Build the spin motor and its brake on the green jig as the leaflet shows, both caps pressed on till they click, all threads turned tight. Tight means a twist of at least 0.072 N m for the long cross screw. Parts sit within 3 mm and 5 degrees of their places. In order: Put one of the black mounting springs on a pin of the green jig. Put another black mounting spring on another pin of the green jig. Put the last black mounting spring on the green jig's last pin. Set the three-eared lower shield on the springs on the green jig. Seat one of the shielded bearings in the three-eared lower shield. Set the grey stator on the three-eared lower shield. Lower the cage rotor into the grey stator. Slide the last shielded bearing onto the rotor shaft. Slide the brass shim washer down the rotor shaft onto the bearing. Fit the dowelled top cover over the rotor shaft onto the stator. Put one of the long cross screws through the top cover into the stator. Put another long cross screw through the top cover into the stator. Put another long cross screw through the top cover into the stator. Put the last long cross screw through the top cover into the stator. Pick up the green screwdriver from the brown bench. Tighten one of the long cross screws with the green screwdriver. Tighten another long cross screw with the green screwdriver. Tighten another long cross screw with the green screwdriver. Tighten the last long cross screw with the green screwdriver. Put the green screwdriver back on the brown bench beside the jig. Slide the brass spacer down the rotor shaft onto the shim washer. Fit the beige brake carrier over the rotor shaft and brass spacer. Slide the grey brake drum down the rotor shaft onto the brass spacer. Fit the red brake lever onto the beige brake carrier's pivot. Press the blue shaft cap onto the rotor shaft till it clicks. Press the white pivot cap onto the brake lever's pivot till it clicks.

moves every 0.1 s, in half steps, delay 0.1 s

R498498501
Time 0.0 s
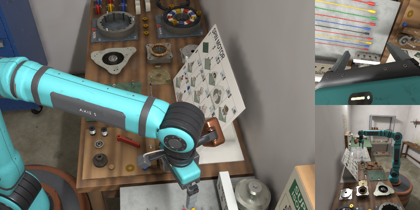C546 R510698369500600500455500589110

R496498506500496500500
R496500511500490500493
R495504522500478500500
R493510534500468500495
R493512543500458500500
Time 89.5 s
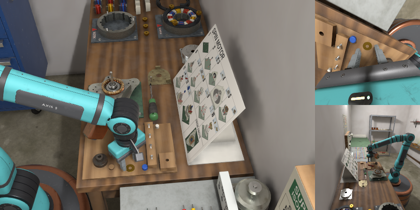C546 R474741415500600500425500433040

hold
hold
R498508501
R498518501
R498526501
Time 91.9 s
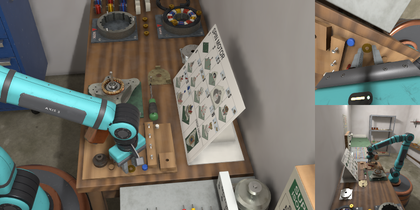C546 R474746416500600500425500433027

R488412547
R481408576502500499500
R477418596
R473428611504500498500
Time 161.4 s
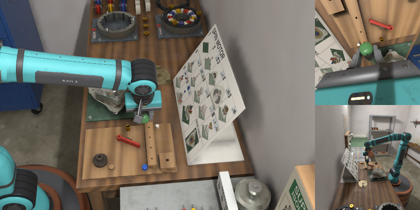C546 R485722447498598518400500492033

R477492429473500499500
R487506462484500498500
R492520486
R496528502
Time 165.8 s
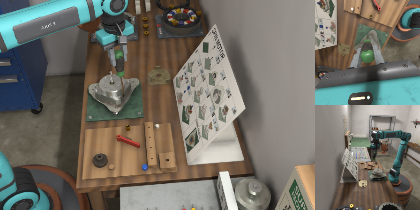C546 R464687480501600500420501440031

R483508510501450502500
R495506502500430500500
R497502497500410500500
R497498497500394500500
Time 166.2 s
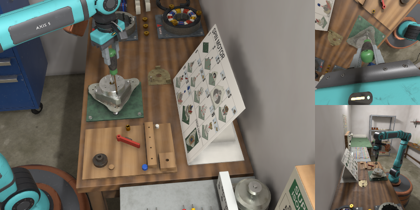C546 R460688483500600500442500418031

R498498496500390500500
R498498496500388500500
R498498496499392498500
R499498498499422498500
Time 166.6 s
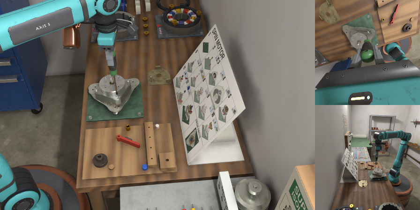C546 R460688483500600501502501400031

hold
hold
hold
hold
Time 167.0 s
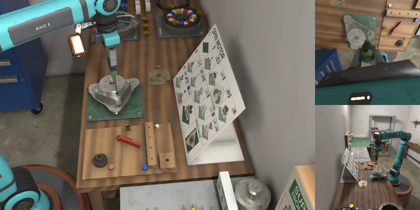C546 R460688483500600500536500407031

R497502497
R496506495
R496508495500504500500
R497508497500508500500
R497508499500522500500
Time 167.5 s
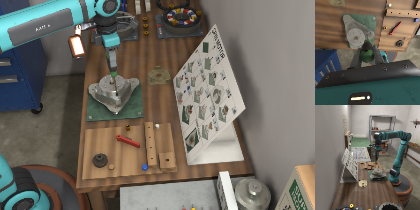C546 R459689482500600500535500406031

R497510499500538500500
R498506501500572500500
R498506501501604502500
R498504501501626502500
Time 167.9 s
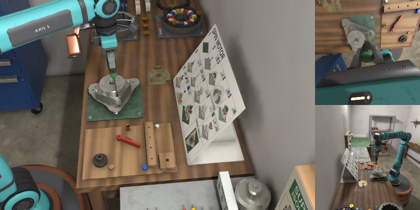C546 R459690482501600500515500401031

R498504501501636502500
R500504500500638500500
R500504500501638502500
R500504500501638502500
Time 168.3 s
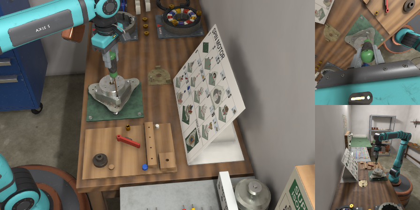C546 R459691483501600500442500418031

R500504500500638500500
R499504498500638500500
R501504497500638500500
R501504497500638500500
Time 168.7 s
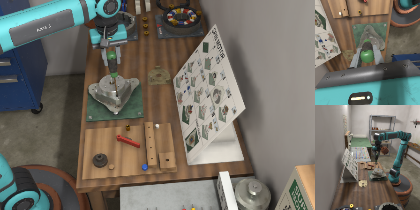C546 R460691483500600500401500486031

R501504497500638500500
R498504496500638500500
R498504496500638500500
R498504496500638500500
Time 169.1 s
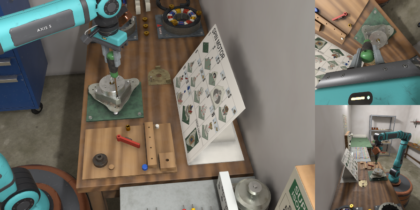C546 R460691483500600500422500562031

R498504496498638501500
R498504496498638501500
R498504496498638501500
R497504497498638501500
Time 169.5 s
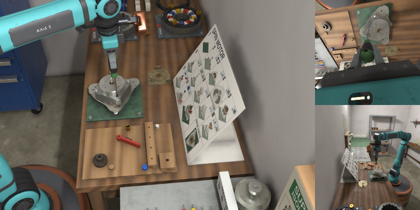C546 R460691482501600501492499600031

R497504497499638503500
R497504497499638503500
R497504497499640503500
R495504498499640503500
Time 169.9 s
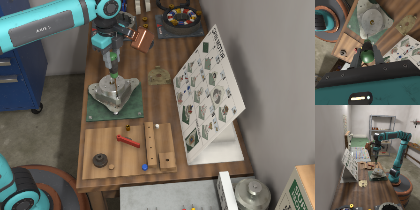C546 R460691482501600501567499574031

R495504498498638501500
R495504498498638501500
R496504500499638503500
R496504500499638503500
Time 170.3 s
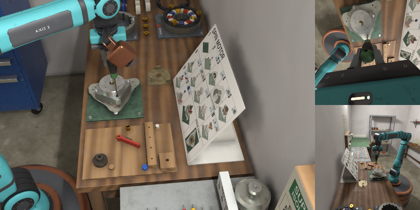C546 R460691482501600500600499502031

R496504500501630502500
R496504500501592502500
R497504499501550502500
hold
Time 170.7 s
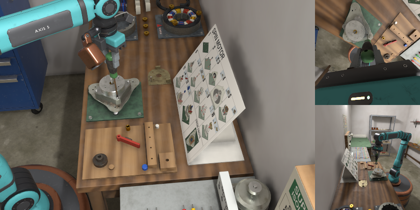C546 R459691482501600500575499434031

hold
hold
hold
R497492499498484501500
R499482498498464501500
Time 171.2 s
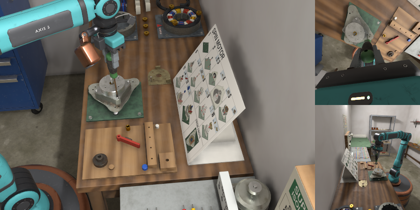C546 R459691482501600500569500428031

R499480498498428501500
R501486497500396500500
R501494497500374500500
R502498499500366500500
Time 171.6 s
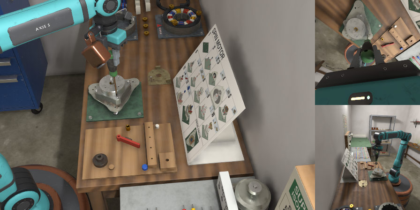C546 R460689482500600500590500457031

R500498500500366500500
R500498500502364499500
R500498500502364499500
R500498500502364499500
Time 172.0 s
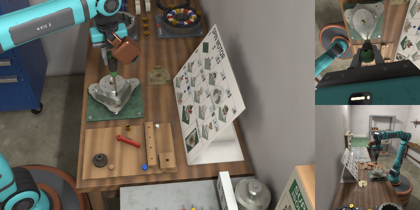C546 R460689482499600500594501534031

R498498501499364498500
R498498501500364500500
R498498501502364499500
R498498501502364499500
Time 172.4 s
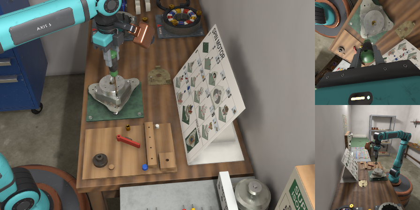C546 R460689482500600499540501592031

R498498501502364499500
R498498501500364500500
R498498501500364500500
R498498501500364500500
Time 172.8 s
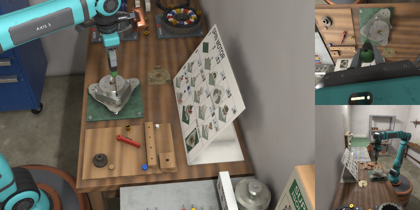C546 R460689483500600500461500592031

R496498500501364502500
R496498500501364502500
R496498500501364502500
R497498499500364500500
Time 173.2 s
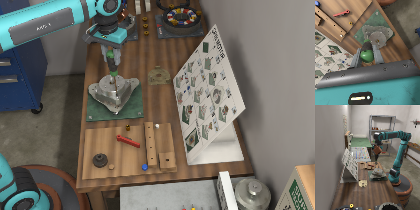C546 R460689483500600500407500536031

R497498497500364500500
R497498497500364500500
R497498497498364501500
R497498497498372501500
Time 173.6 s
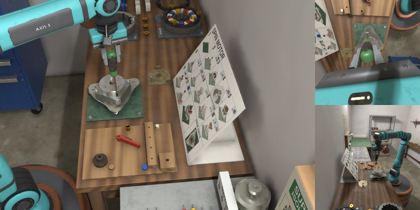C546 R460689483500600500410500457031

R497498497498410501500
R497498499500452500500
hold
hold
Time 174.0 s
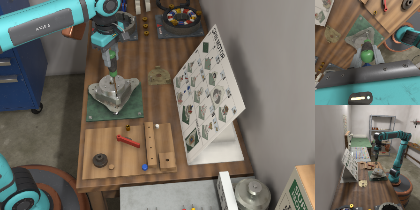C546 R459689482500600500449500414031

hold
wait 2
R500500500500502500500
R500504500500516500500
R500508500500536500500
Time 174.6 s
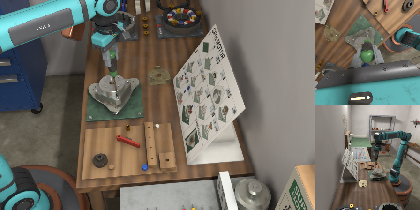C546 R459689483500600500449500414031

R500508500500570500500
R500504500500602500500
R500502500500624500500
R500500500500634500500
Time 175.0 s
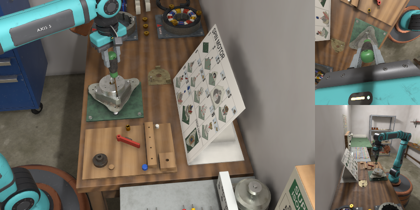C546 R460691483500600500418500443031

R499500498500636500500
R499500498500636500500
R499500498500636500500
R499500498500636500500
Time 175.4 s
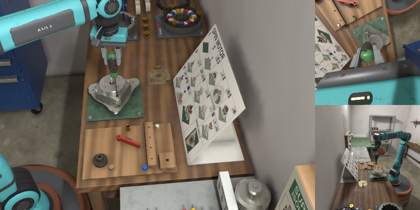C546 R460691483500600500402500520031

R499500498500636500500
R499500498500636500500
R499500498500636500500
R498500496500636500500
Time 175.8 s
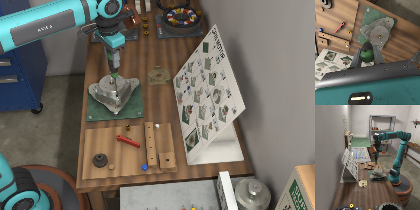C546 R460691483500600500447500585031

R498500496500636500500
R498500496500636500500
R498500496500636500500
R497500499500636500500
